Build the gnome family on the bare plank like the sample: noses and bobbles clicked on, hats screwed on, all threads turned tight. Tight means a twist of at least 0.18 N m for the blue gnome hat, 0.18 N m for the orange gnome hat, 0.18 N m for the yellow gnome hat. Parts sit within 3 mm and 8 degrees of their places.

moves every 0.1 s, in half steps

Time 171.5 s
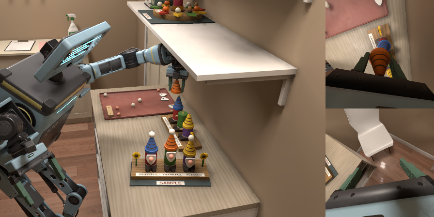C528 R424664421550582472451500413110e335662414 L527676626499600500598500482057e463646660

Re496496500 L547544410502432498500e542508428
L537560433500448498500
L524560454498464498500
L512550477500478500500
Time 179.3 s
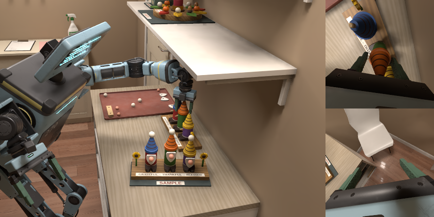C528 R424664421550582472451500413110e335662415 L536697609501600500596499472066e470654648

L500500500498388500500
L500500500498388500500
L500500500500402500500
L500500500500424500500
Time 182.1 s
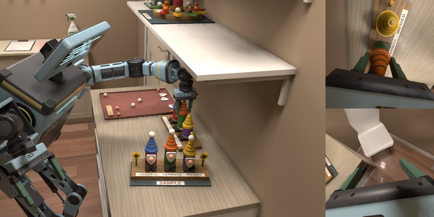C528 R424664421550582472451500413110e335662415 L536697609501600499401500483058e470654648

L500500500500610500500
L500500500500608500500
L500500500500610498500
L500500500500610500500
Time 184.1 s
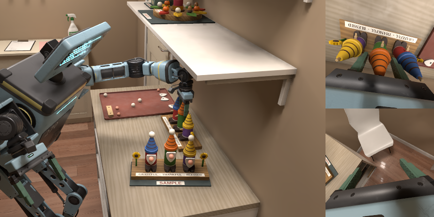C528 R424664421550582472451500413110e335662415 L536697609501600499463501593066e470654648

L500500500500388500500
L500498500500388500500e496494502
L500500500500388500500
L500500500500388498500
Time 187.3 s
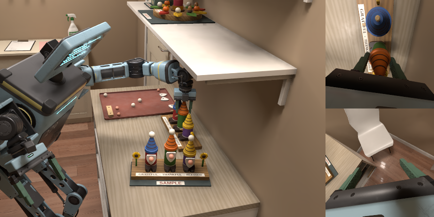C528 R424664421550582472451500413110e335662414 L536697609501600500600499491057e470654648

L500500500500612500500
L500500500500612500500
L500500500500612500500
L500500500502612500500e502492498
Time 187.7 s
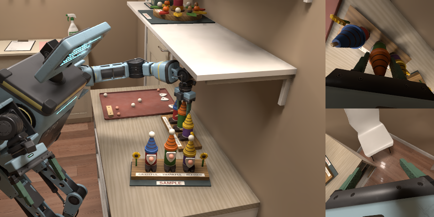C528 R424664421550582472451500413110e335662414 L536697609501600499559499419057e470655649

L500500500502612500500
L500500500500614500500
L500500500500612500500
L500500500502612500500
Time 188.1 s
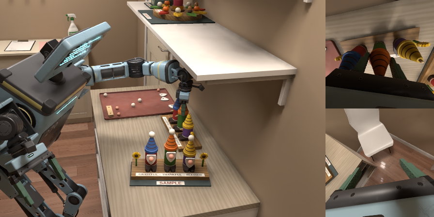C528 R424664421550582472451500413110e335662415 L536697609501600499478499403057e470654649

L500500500502612500500
L500500500502612500500
L500500500502612500500
L500500500502612500500
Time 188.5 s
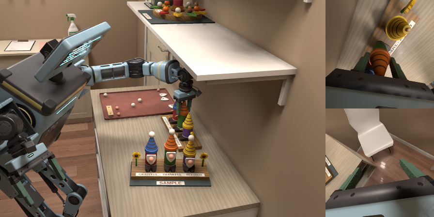C528 R424664421550582472451500413110e335662415 L536697609501600499412500453057e470654648

L500500500500612500500
L500500500500614500500e500494500
L500500500500612500500
L500500500500612500500
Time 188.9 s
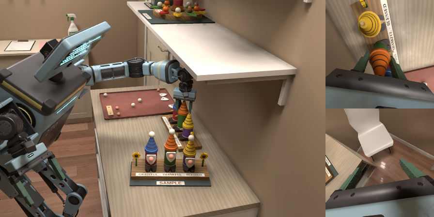C528 R424664421550582472451500413110e335662415 L536697609501600499406501535057e470653648

L500502500500612500500
L500502500500612500500
L500502500500612500500
L500502500500612500500
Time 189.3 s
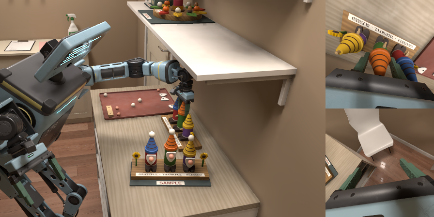C528 R424664421550582472451500413110e335662415 L536697609501600499465501594057e470654648

L500502500500612500500
L500502500500596500500
L500502500500576500500
L500500500500544500500
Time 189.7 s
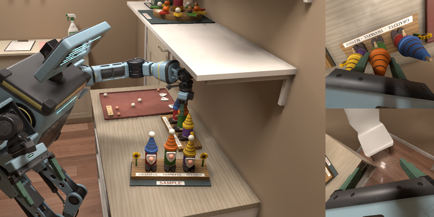C528 R424664421550582472451500413110e335662415 L536697609501600499535500594057e470654648

L500500500500516500500
hold
hold
L500500500500474500510e498492502
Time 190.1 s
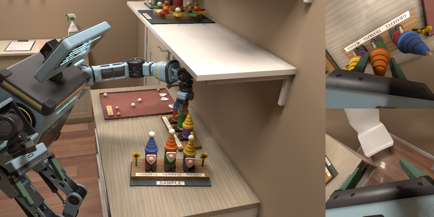C528 R424664421550582472451500413110e335662415 L536697609501600499542500591057e470654648

L500500500500442500509
L500500500500416500500
L500500500500398500500
L500502500500388500500
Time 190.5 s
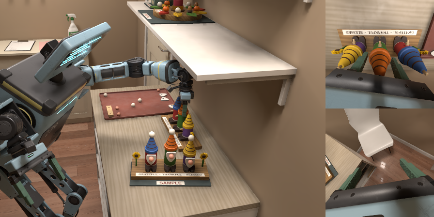C528 R424664421550582472451500413110e335662414 L536698609501600499484501599066e470653649

L500500500500388500500
L500500500500388500500
L500500500500388500500
L500500500500388500500
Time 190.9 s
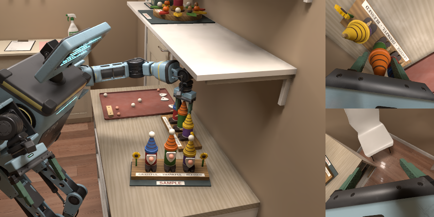C528 R424664421550582472451500413110e335662414 L536698609500600500415501553066e470654648

L500500500500388498500
L500500500500390498500e496494504
L500500500498388500500
L500500500498386500500
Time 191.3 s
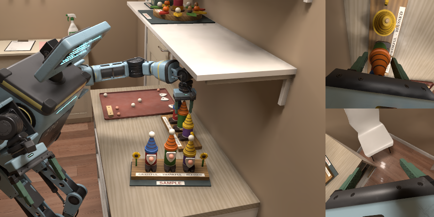C528 R424664421550582472451500413110e335662415 L536697609501600499404501471066e470653649

L500504500500388500500
L500500500500390500500
L500498500500388500500
L500498500500386500500
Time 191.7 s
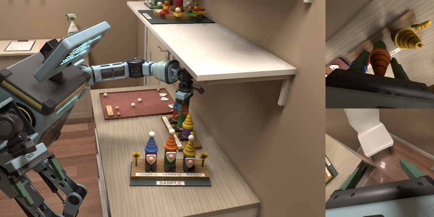C528 R424664421550582472451500413110e335662415 L536698609501600500459500409066e470654649

L500500500500388500500
L500500500500390500500
L500500500500388500500e500494500
L500500500500388500500
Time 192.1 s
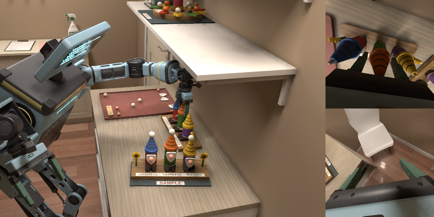C528 R424664421550582472451500413110e335662415 L536698609501600500541500409066e470654648

L500500500498386498500
L500500500500386498500
L500500500500388500500
L500500498498390500500
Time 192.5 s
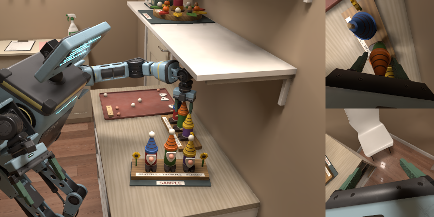C528 R424664421550582472451500413110e335662415 L536697609501600500596499471066e470654649

L500500500498388500500
L500500502500388500500
L500500500500402500500
L500500500500426500500e500494500
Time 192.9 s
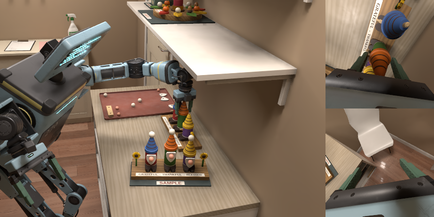C528 R424664421550582472451500413110e335662415 L536698609501600500587499549066e470655649

L500500500500456500500
L500500500498482500500
hold
hold
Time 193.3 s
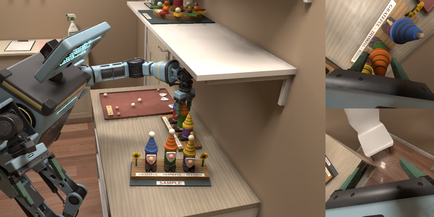C528 R424664421550582472451500413110e335662415 L536698609501600499575500566066e470654649

L500500500502528500488
L500500500502560500500
L500500500500586500500
L500500500500604500500
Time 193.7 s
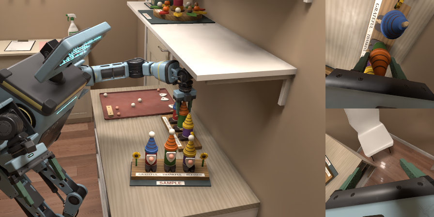C528 R424664421550582472451500413110e335662415 L536698609501600500595499532057e470654649

L500500500500610500496
L500500498500610500500
L500500498502612500500
L500500498502612500500
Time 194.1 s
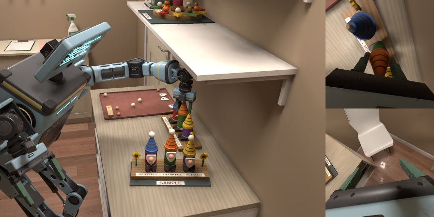C528 R424664421550582472451500413110e335662415 L536698609501600499587499451057e470654649

L500500500500614502500
L498500500500612502500e502492498
L498500500502614500500
L498500500502614500500
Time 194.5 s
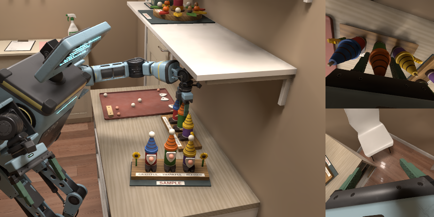C528 R424664421550582472451500413110e335662415 L536698609501600499519499402057e470654649

L498500500502612500500
L498500500502612500500
L498500500502612500500
L498500500502612500500
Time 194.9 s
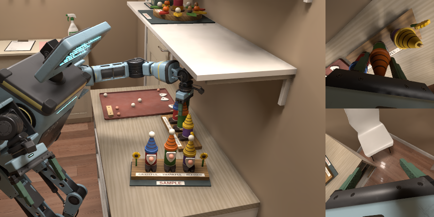C528 R424664421550582472451500413110e335662415 L536698609501600499439500421057e470654649

L500500500502612500500
L500500500502612500500
L500500500502612498500
L500500500500612498500
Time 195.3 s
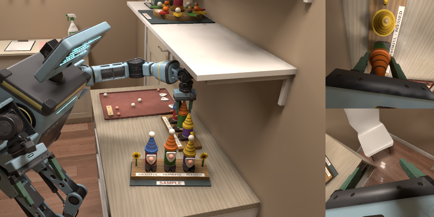C528 R424664421550582472451500413110e335662415 L536698609501600500400501494057e470654648

L500500500500612500500e500494500
L500500500500612500500
L500500500500614500500
L500500500500612500500
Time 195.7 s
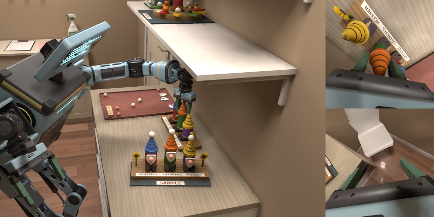C528 R424664421550582472451500413110e335662415 L536698609501600499430501571057e470654648

L500500500500612500500
L500500500500612500500
L500500500500610500500
L500500500500596500500
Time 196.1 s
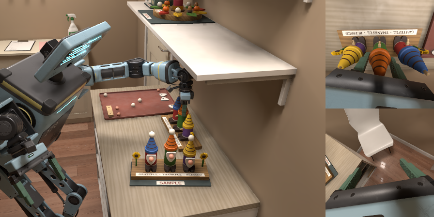C528 R424664421550582472451500413110e335662415 L536698609500600499507501600057e470654648

L500500500500576500500
L500500500500546500500
hold
hold
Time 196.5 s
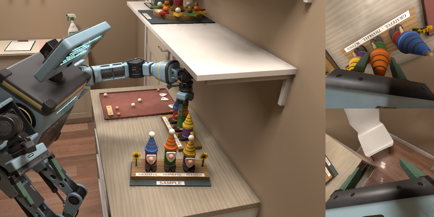C528 R424664421550582472451500413110e335662415 L536698609500600499543500590057e470654648

L500500500500474498510
L500500500500444498509
L500500500500416500500e500492500
L500500500500396502500
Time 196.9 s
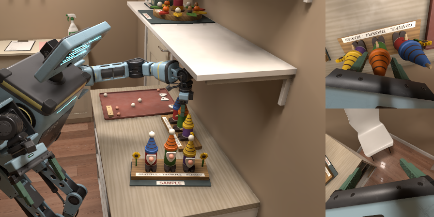C528 R424664421550582472451500413110e335662415 L536698609501600499506501600066e470654649

L500498500500388500500
L500500500500388500500
L500500500500386500500
L500500500500388500500
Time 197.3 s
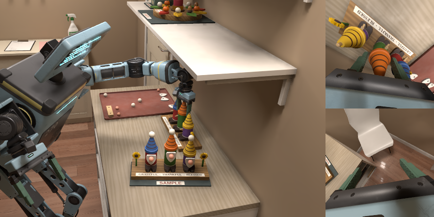C528 R424664421550582472451500413110e335662415 L536698609501600500429501570066e470654648

L500502500500386500500
L500502500498388500500
L500500500498388498500
L500498500500386498500
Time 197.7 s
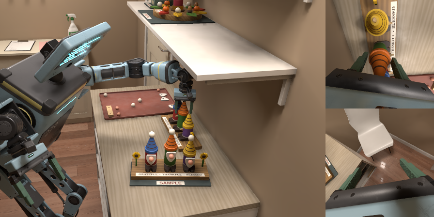C528 R424664421550582472451500413110e335662415 L536698609501600499400501492066e470654649

L500500500500386500500e500496500
L500500500500386500500
L500500500500386500500
L500500500500388500500
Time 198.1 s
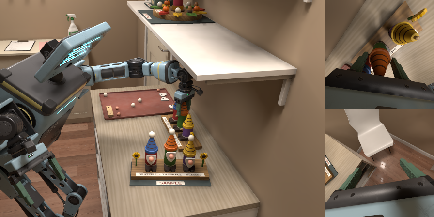C528 R424664421550582472451500413110e335662415 L536698609501600500441500419066e470654649

L500500500498386500500
L500500500498390500500
L500500500500410500500e500496500
L500500500500434500500
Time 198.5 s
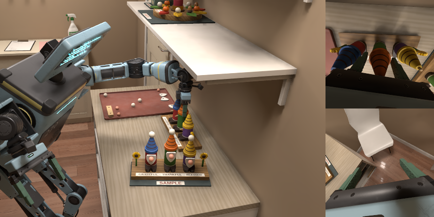C528 R424664421550582472451500413110e335662415 L536698609501600499516499401066e470654649

L500498500500462500500
L500500500
hold
hold
